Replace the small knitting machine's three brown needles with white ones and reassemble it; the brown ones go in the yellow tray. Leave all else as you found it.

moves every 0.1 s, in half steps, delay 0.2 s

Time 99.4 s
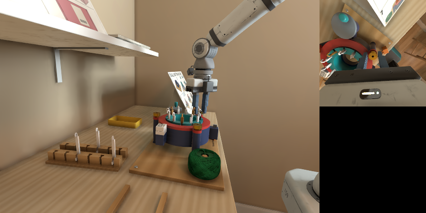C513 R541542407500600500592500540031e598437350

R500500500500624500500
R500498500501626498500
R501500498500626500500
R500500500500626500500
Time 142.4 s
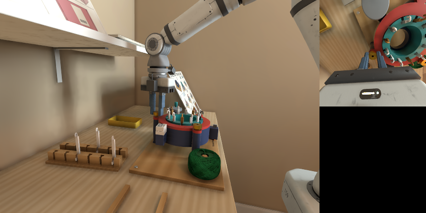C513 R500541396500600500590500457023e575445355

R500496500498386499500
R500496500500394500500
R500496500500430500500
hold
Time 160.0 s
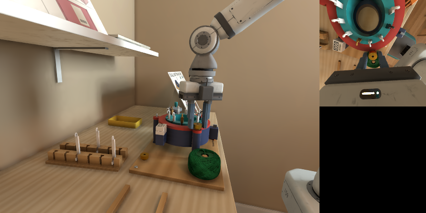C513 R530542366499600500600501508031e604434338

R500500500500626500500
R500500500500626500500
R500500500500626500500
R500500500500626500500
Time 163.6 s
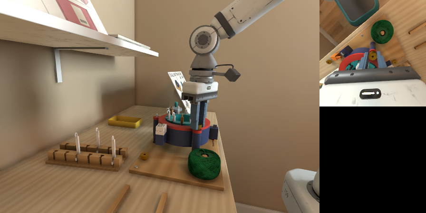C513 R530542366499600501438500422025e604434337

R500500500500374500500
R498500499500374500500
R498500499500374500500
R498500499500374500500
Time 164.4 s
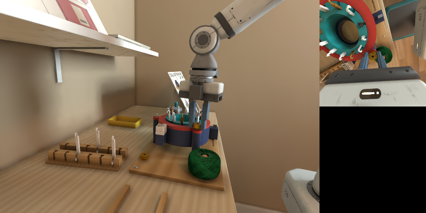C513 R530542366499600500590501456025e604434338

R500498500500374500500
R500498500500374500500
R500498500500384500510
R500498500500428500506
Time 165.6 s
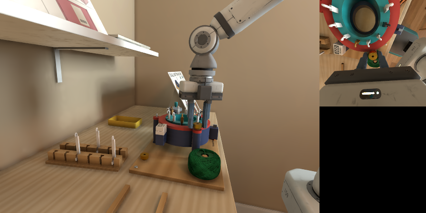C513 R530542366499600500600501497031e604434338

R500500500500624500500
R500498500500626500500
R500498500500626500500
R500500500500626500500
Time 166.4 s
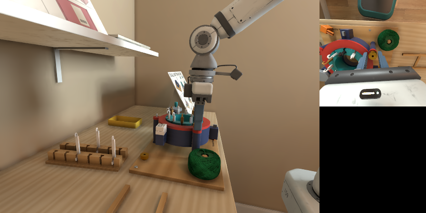C513 R530541366499600501475501403031e604434337

R500500500500626500500
R502500501500626500500
R500500500500624500500
R500500500499624502500
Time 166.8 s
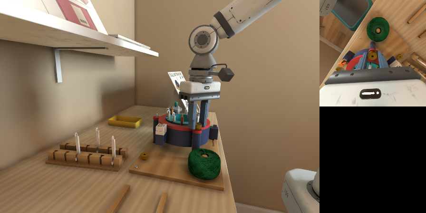C513 R530542366500600501409500459031e604434337

R501500498499626502500
R503498499500626500500
R500498500500626500500
R498500499500626500500
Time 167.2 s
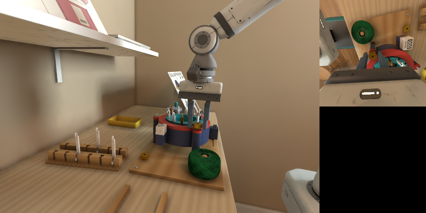C513 R530542366500600500411500546031e604434338

R500500500500618500500
R500500500500576500500
hold
hold
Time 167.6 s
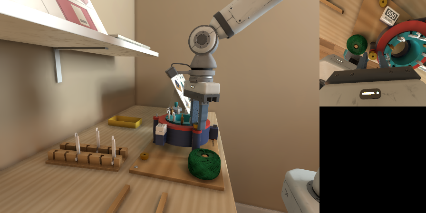C513 R530542366500600500475500597031e603434338

R500500500500500500500
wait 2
R500500500500496500469
R500500500500486500500
R500500500500446500500
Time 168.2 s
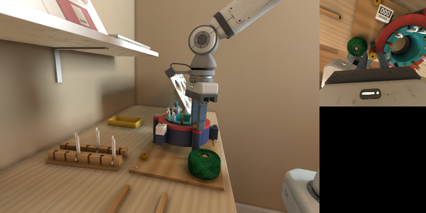C513 R530542366500600500480500598031e603434338

R500498500500404500500
R500498500500380500500
R500498500500374500500
R500498500500374500500
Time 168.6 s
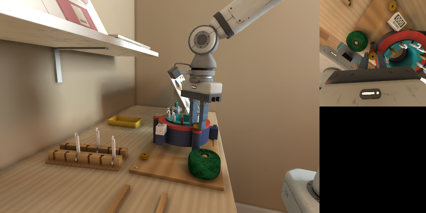C513 R530542366500600500438500579024e603434338

R500498500500374500500
R500498500500374500500
R500498500500374500500
R499498502500374500500
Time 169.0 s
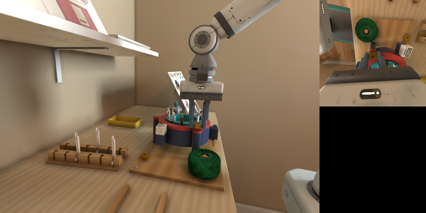C513 R530542366500600501400500500024e604434338

R499498502500374500500
R499498502500374500500
R499498502500374500500
R499498502500376500500
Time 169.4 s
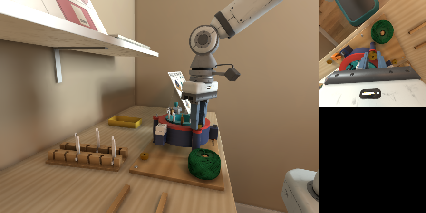C513 R530542366500600501437500422024e604434337

R498498499500376500500
R498498499500374500500
R498498499500374500500
R498498499500374500500
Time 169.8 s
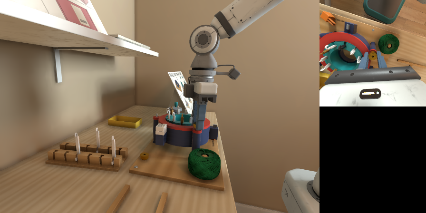C513 R530541366499600501521501402024e604434337

R498498499500374500500
R498498499500374500500
R498498499500374500500
R498498499500374500500
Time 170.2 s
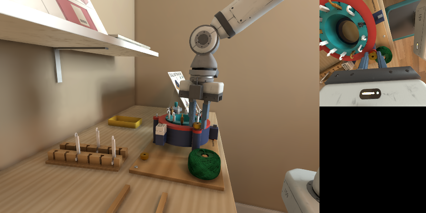C513 R530541366499600500590501456024e604434337

R500498500500374500500
R500498500500376500500
R500498500500384500510
R500498500500426500507
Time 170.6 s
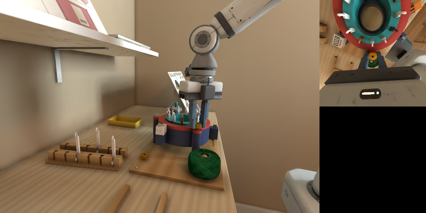C513 R530541366499600500590501543024e604434337

R500498500500482500500
R500500500500546500500
R500500500500592500500
R500500500500614500500
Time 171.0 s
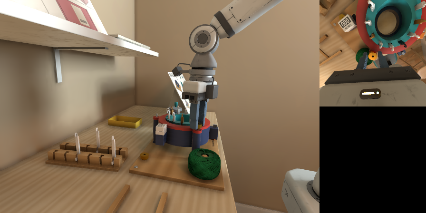C513 R530541366499600500568500573031e604434338

R500500500500620500500
R500500500500620500500
R500500500500620500500
R500500500500618500500
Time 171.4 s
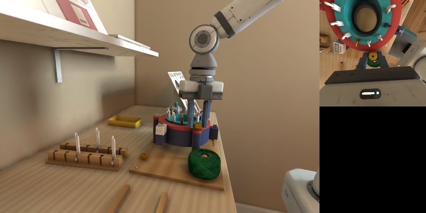C513 R530541366499600500600501501031e604434337

R500500500500618500500
R500500500500620500500
R500498500500620500500
R500498500500620500500
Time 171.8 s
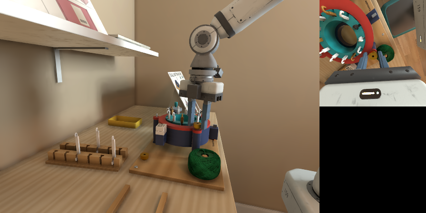C513 R530541366499600501567501426031e604434337

R500500500500618500500
R500500500500618500500
R500500500500618500500
R500500500500620500500
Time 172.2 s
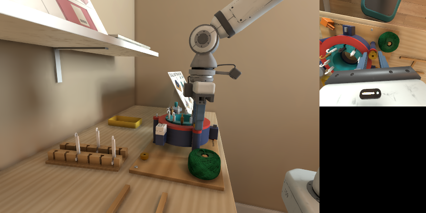C513 R530541366499600501489501401031e604434337

R500500500500620500500
R500500500500620500500
R503500499500618500500
R502500501500618500500
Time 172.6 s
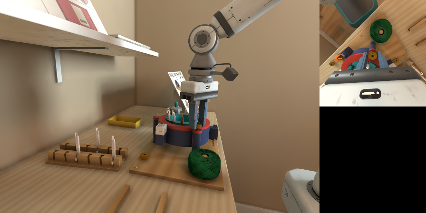C513 R530541366500600501418501443031e604434338

R500500500502620501500
R500500500502620501500
R501500498499612502500
R500498500499572502500
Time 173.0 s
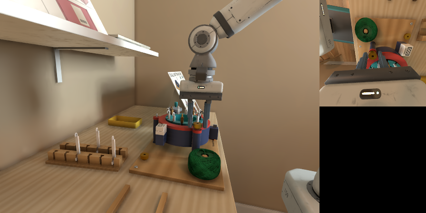C513 R530541366500600501403500524031e603434338

R500498500500528500500
hold
R500500500
R500500500500498500469
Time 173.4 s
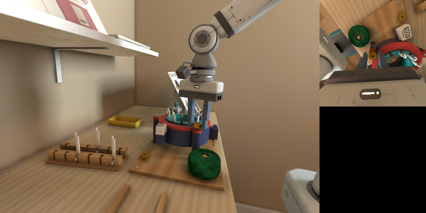C513 R530541366500600500422500562031e604434337

hold
R500500500500488500500
R500500500500450500500
R500500500500410500500
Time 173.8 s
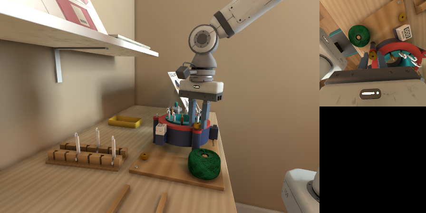C513 R530541366500600500421500562026e604434338

R500500500500390500500
R500500500500386500500
R500500500500386500500
R500500500500386500500
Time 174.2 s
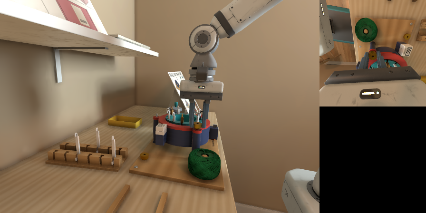C513 R530541366500600501400500503023e604434337

R500500500500384500500
R500500500500384500500
R500500500500386500500
R500500500500386500500
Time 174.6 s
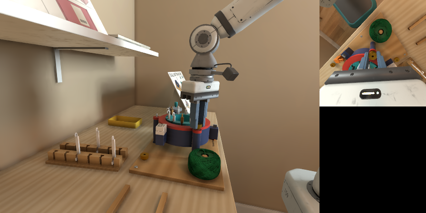C513 R530541366499600501429500429023e604434337

R500500500500386500500
R500500500500384500500
R500500500500384500500
R500500500500386500500
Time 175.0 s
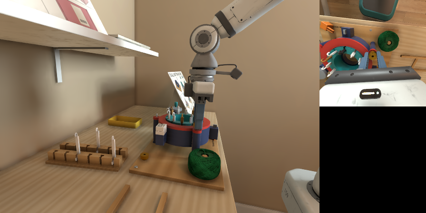C513 R530541366499600500503500400023e604434337

R500500500500386500500
R500500500500386500500
R500500500502386501500
R500500500502384501500
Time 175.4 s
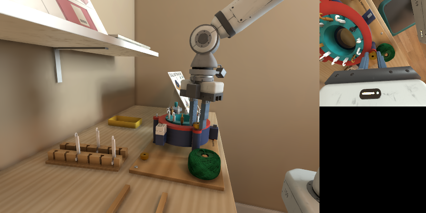C513 R530541366499600500575501434023e604434337

R500498500500384500500
R500498500500386500500
R500496500500386500500
R500496500500392500500
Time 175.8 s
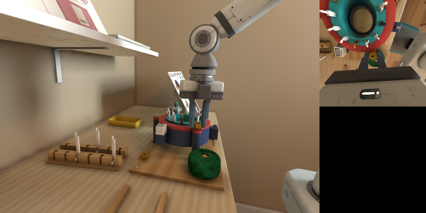C513 R530541366499600500600501500023e604434337

R500498500500430500500
R500500500500472500500
hold
hold
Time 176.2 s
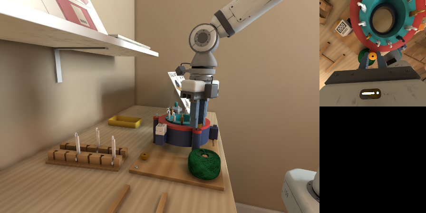C513 R530541366500600500576500565023e604434337

R500486500500504500500
R500472500500510500500
R500464500500526500500
R500462500500544500500
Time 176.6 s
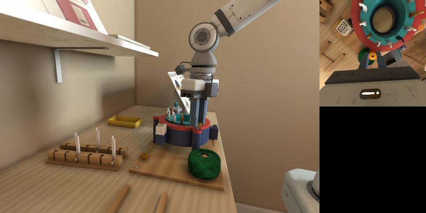C513 R530539366500600500576500564023e604434337

R498460499500560500500
R494462493500568500500
R482476481501574498500
R468492468501580498500
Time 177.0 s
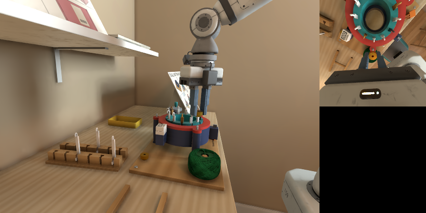C513 R530531365499600500594501535023e608434336

R455502458500594500500
R452504452500604500500
R453508453500606500500
R459516460500604500500
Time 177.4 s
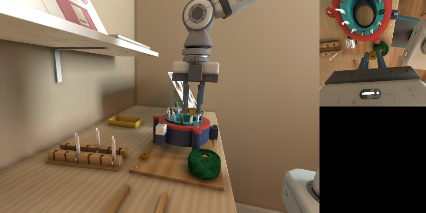C513 R523529359500600500597500475023e606434336

R476536476500604500500
R491554491499604502500
R498566499499604502500
R502564501500600500500
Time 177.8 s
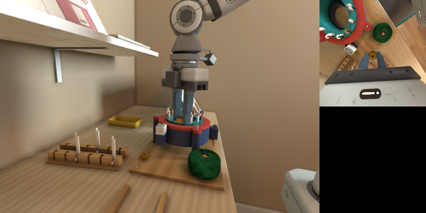C513 R516535352500600500554500416023e598435336

R500556500500586500500
R500548500500568500500
R502550501500546500500
R502560501500526500500
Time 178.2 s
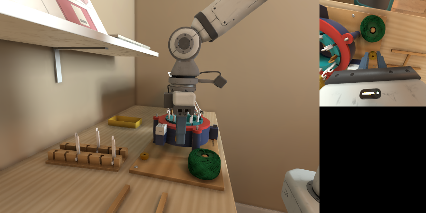C513 R516547352500600500491500400023e592437337

R500570500
R500572500
R500556500
R502534501
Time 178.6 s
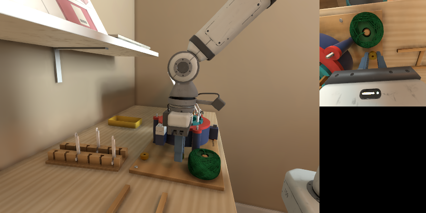C513 R516560352500600500474500403023e584439339

R500514500
R500504500500500500510
hold
hold
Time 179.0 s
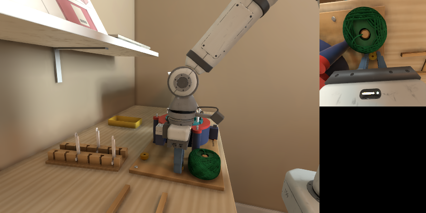C513 R516566352500600500474500403023e579441340

hold
hold
hold
hold
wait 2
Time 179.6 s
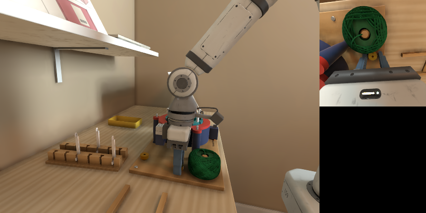C513 R516567352500600500475500403033e578441340

hold
R500484500
R500466500
R498440499
R500422500500504500500
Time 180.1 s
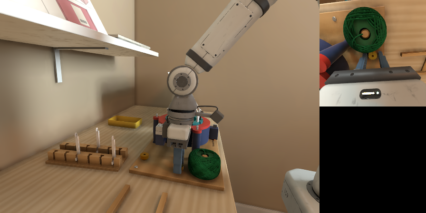C513 R516565352500600500475500403033e579441340

R500418500500514500500
R500424500500528500500
R499420502500548500500
R503410508500564500500
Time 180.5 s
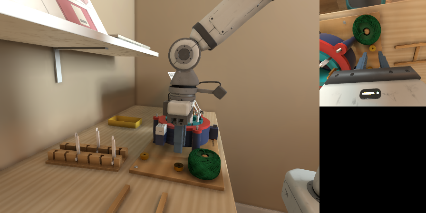C513 R516550352500600500468500405033e589437338

R513414525500576500500
R523432550500582500500
R536460580501588498500
R548482603501588498500
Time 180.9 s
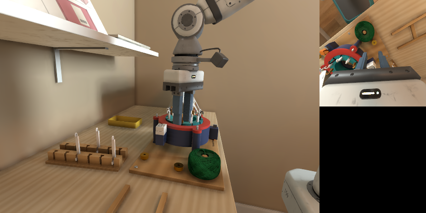C513 R518533355499600500429500430033e598435337

R554496614500588500500
R557500618500586500500
R555502617500586500500
R553502616501584498500
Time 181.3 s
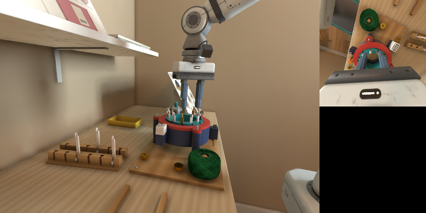C513 R527529376499600499401499486033e604434338

R548502603503576499500
R541504589503564499500
R531506567503548499500
R522510549501534498500
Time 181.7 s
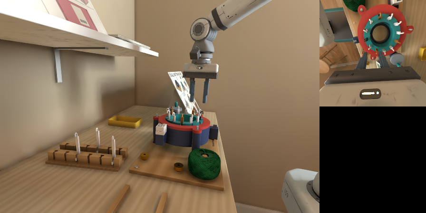C513 R538529398499600499409500542033e603435343

R511516525501518498500
R504522511502508501500
R501518503
hold
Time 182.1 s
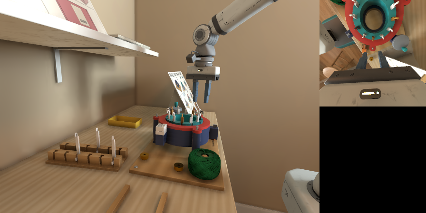C513 R541531407500600500420500560033e601436347

R501502498
hold
hold
hold
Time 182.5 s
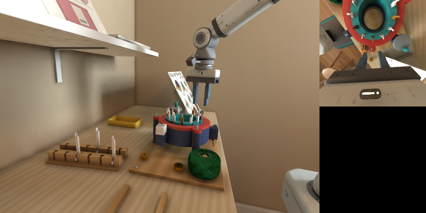C513 R542533407499600500420499561033e601436348

hold
R500512500
R501526498
R501540498
R501546498
R503544499
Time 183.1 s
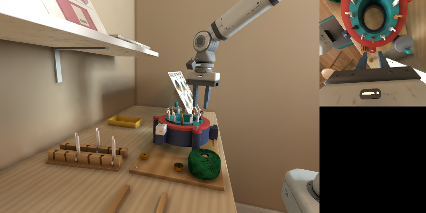C513 R542537407499600500420499561033e600436349

R500532500
R500516500
R500506500
hold
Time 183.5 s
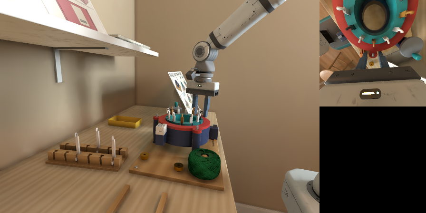C513 R542544407499600500420499561033e598437351

hold
R500498500500500500467
hold
R500500500
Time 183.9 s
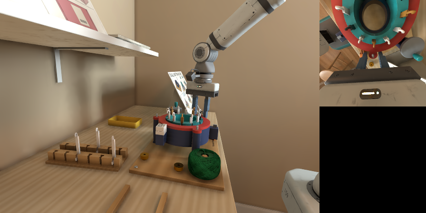C513 R542545407499600500420499561033e597437352

hold
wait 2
R500492500
R500484500
R500474500
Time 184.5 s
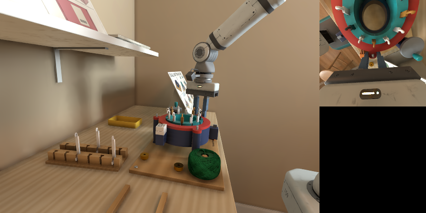C513 R542545407499600500420499561023e597437352

R500470500
R500464500
R500460500
R500462500
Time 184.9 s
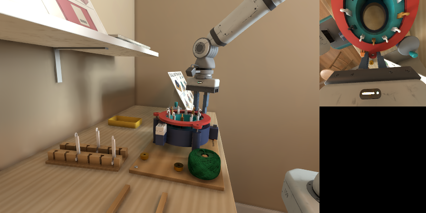C513 R542540407500600501420499561023e599436350

R500470500
R500482500
hold
hold
